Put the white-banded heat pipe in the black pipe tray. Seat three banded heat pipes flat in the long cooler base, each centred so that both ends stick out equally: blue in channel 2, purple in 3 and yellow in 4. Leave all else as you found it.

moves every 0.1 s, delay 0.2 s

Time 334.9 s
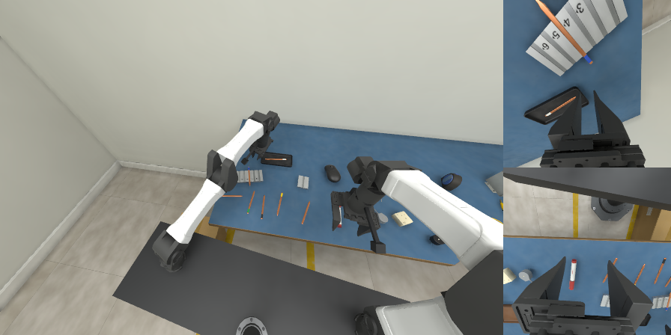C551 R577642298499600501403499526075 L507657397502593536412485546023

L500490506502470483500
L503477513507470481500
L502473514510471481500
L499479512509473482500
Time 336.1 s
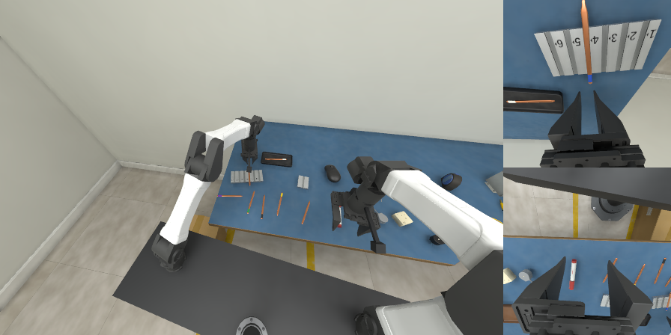C551 R577642298499600501403499526075 L497669390501597526400503494023

hold
L500486504
hold
hold
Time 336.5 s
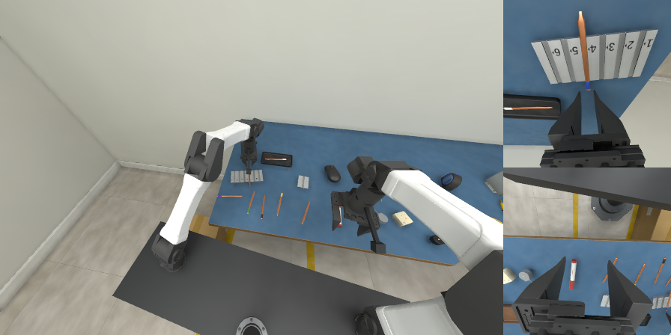C551 R577642298499600501403499526075 L498669390502596527400504494023

L500494505503499498500
L499504504502500500500
L496513504501501502500
L494520504501502503500
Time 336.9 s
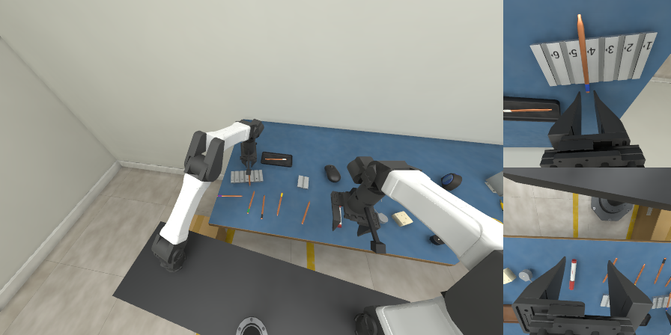C551 R577642298499600501403499526075 L498670390502596527400504494023

L492524503501502504500
L491527501500502504500
L490527498499502505500
L491523497498501504500
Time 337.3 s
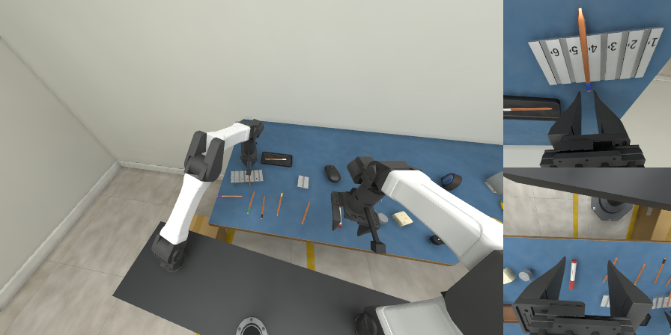C551 R577642298499600501403499526075 L498670391502596528400504495023

L492520498
hold
L493517498
hold
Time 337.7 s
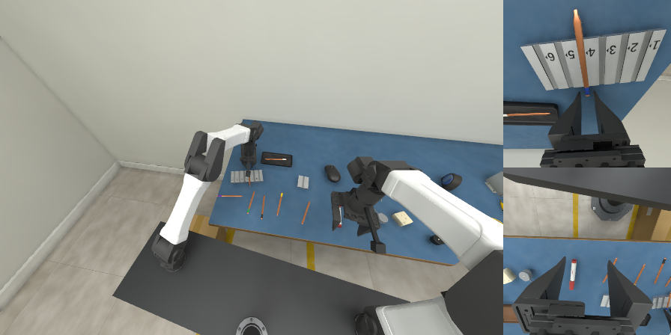C551 R577642298499600501403499526075 L497673391501596528400503496023

hold
L495515496497499502500
L497513496496498501500
L499513495496498500500
L500514494495498500500
hold
L500513495
L500512496496498500500
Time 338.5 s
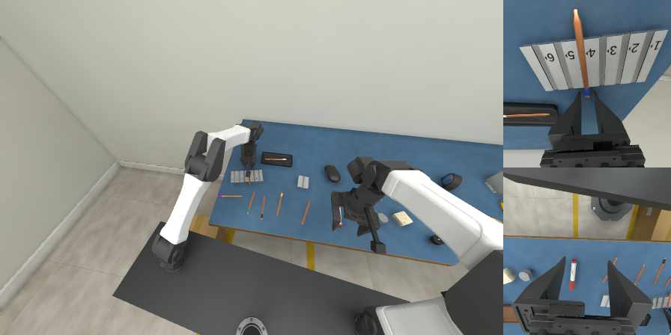C551 R577642298499600501403499526075 L497674390502596528400503495023

L500510497
hold
hold
L500508498497498499484
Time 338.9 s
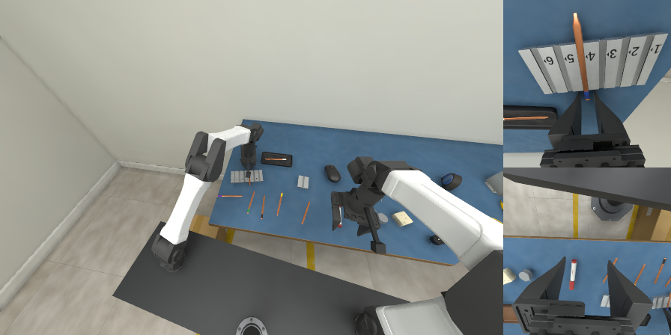C551 R577642298499600501403499526075 L497675390501596527400503495023

hold
hold
L500508498497498500497
hold
hold
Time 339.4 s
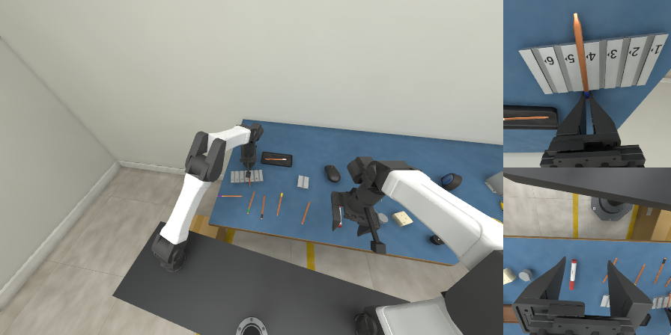C551 R577642298499600501403499526075 L497675390501596526400503495007

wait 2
L501493501500499498500
L501480503502499498500
L497474503502500499500
L491469503503500501500
L483463504503501504500
L474458505504502506500
L465463508505502508500
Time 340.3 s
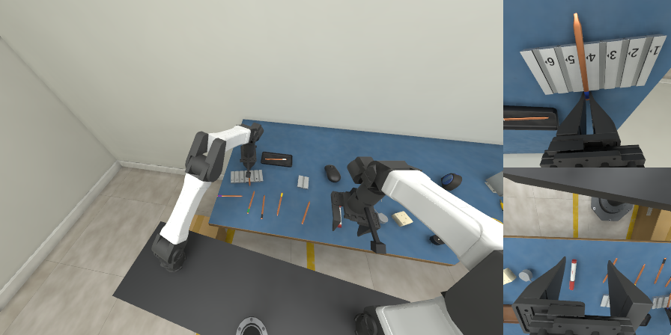C551 R577642298499600501403499526075 L497674389501597526400502495007

L460473512506501508500
L462486510506500508500
L466498504503500507500
L475504500
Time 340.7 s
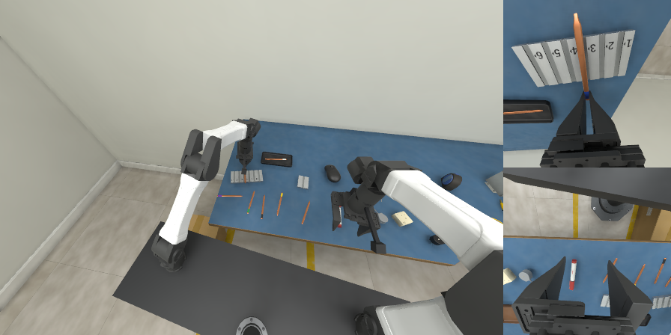C551 R577642298499600501403499526075 L490668391496596528400498495007

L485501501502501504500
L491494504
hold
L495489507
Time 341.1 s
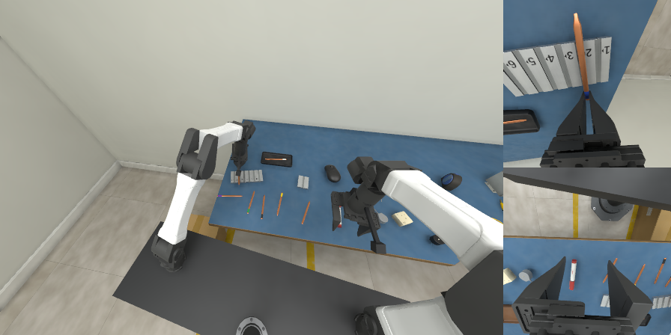C551 R577642298499600501403499526075 L484671389491596525400492495007

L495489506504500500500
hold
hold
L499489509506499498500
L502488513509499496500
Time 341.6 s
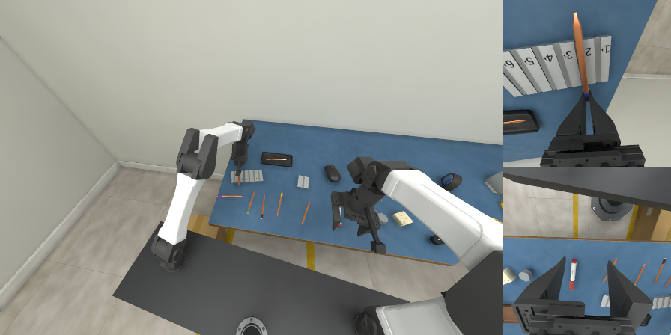C551 R577642298499600501403499526075 L484671389491596526400492495007

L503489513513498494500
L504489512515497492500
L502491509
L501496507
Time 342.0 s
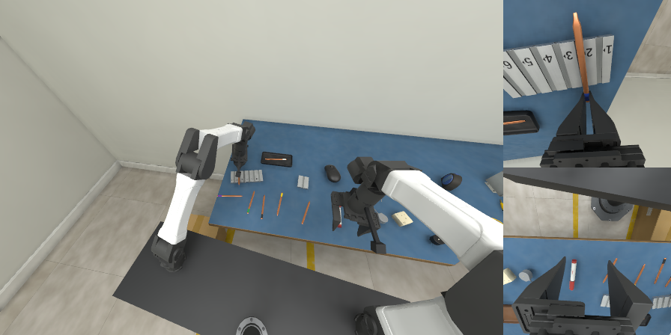C551 R577642298499600501403499526075 L484673389492596529400493495007

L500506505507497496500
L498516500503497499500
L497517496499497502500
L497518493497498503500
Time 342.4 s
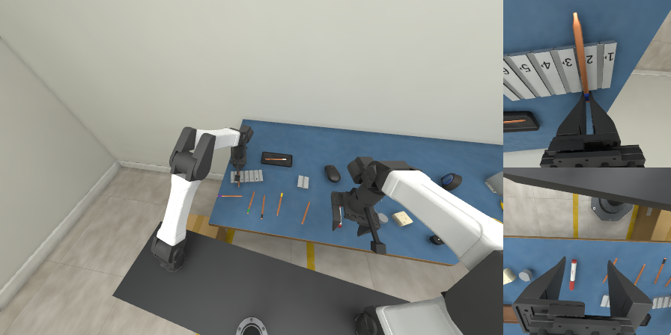C551 R577642298499600501403499526075 L484674389495594534400497494007

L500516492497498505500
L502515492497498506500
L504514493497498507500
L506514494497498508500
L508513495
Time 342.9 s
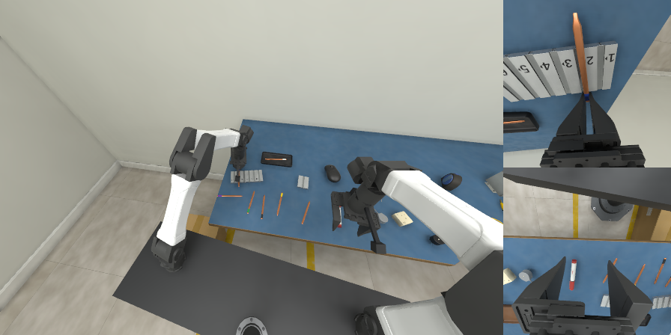C551 R577642298499600501403499526075 L484675388494594534400496494007

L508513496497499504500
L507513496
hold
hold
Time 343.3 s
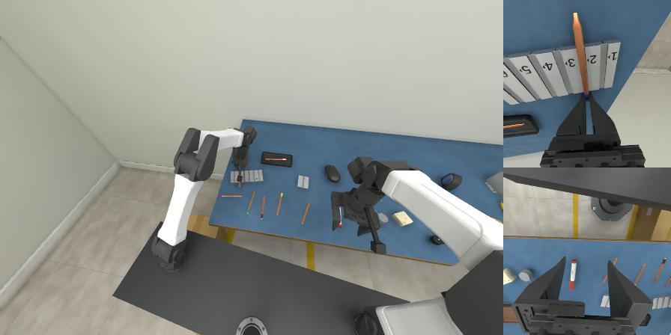C551 R577642298499600501403499526075 L485675388489593534401491494007

L506499501501501498500
L506488505505503496500
L507486506507503494500
L507486506509503493500
L506488504509503493500
L505490501508503493500
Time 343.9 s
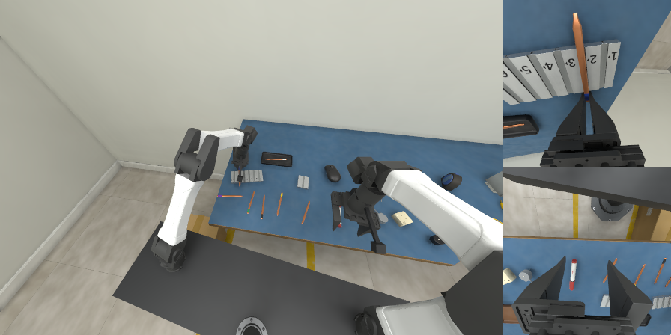C551 R577642298499600501403499526075 L485674388489593535401491494007

L504492499506502495500
L503494497503502496500
hold
L503494499
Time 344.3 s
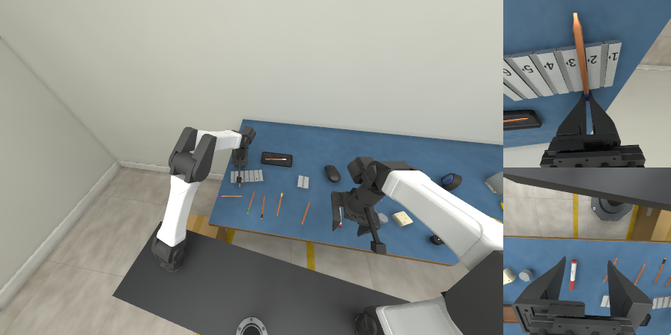C551 R577642298499600501403499526075 L485673388493592540400494494007

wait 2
L496500499500501501500
L489505498497500505500
L487505499496500506500
L486502499495500507500
L487500501
L489499504496499507500
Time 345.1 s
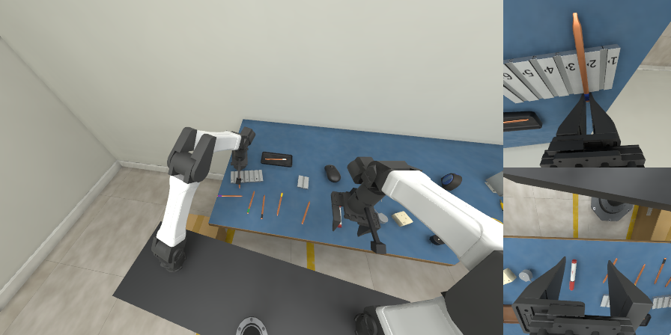C551 R577642298499600501403499526075 L484674388493592539400494494007

L490501505498499506500
L491503505
L492505503
hold
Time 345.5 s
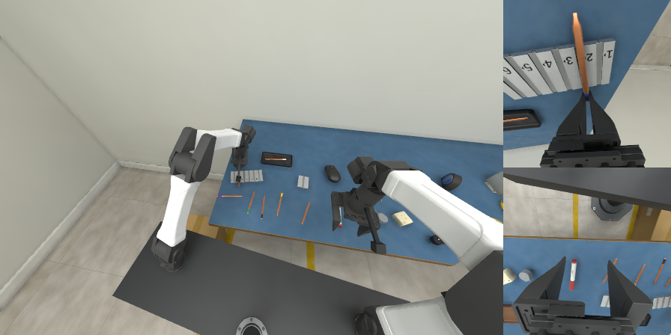C551 R577642298499600501403499526075 L484672389490592538401492494007

hold
hold
hold
hold
L495510502499500502500
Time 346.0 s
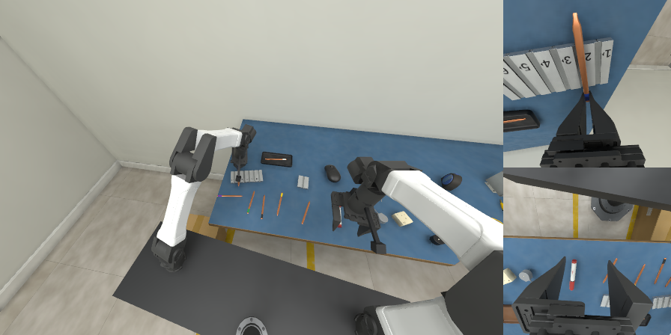C551 R577642298499600501403499526075 L483672389489592538401490494007

L496514501500500502500
L497519501
L497523501501499501500
L496526500501498501500
L495528497
L497525496498497500500
